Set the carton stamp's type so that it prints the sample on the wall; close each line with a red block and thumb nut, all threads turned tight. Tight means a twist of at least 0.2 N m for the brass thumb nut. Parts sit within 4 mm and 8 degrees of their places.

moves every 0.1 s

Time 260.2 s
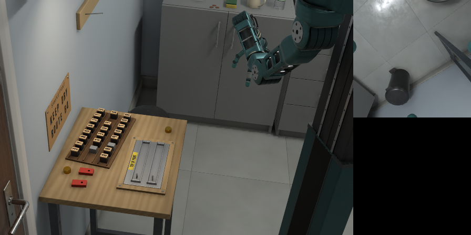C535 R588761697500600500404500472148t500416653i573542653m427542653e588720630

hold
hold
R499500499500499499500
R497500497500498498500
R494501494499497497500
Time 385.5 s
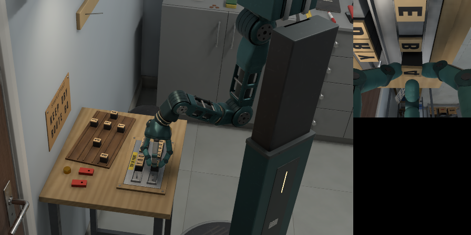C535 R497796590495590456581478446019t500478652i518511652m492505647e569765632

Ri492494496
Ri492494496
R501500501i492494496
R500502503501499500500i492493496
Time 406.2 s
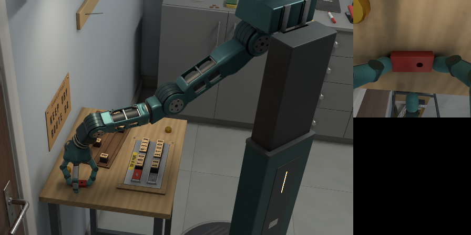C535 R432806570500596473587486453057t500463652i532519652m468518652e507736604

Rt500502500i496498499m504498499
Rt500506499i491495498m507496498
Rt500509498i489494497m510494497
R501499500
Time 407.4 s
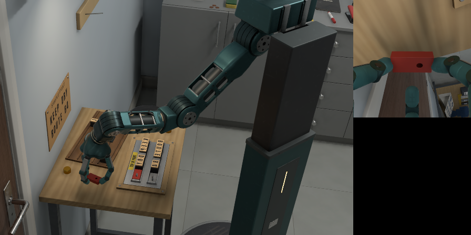C535 R445793564487596475554486417046t500464653i531518652m481511649e517745598

R528513485500528500500i490494497
R515524492500518500500t500507498
R506528498500510499500m499501500
R501523499500506499500t500508498
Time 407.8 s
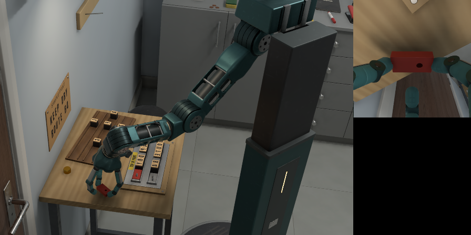C535 R452802560480596481526486405047t500464653i531518652m479512650e521746594

R500517500t500509497i489493496m501499499
R500511500t500507498i491495497
R501505500t500502499i497498499m501500500
Rt500499500i501500500m499501500
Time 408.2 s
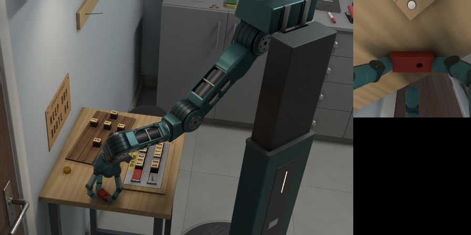C535 R452806560480596481525486404047t500463652i531518652m480512649e521745594

Rt500499500i501501500m498501501
R500500500t500498500i502501500m497502501
Rt500498500i502501500m497502501
Rt500494500i505503500m492504501
Rt500495500m488507502
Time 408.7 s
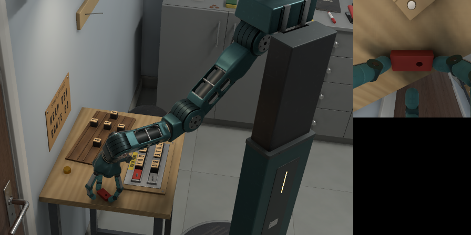C535 R452806560480596481525486404055t500460653i534520652m476514650e521745594

Rt500498500i502501500
Rm492505501
hold
hold
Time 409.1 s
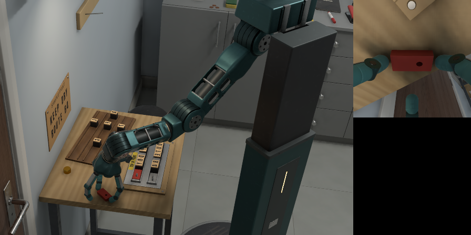C535 R452806560480596481525486404066t500458653i536521652m465520652e521745594

R500490500500497500500
R500480500500492500500t500503500i498499500m502499500
R501472501499486501500t500509500i493496500m507496501
R502471501498479501500t500512500i490494500m510494501
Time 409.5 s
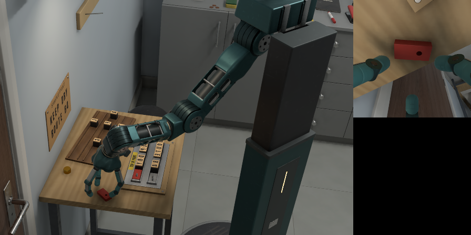C535 R452800559481596479532486406065t500459653i536521652m465520652e522747595

R503479501497471500500t500511500i490494500m509495500
R503490501496464500500t500504499i496497499m504498499
R503498502496461500500t500502500i499499500m502499500
R503499501496461500500t500501500i499499500m501499500
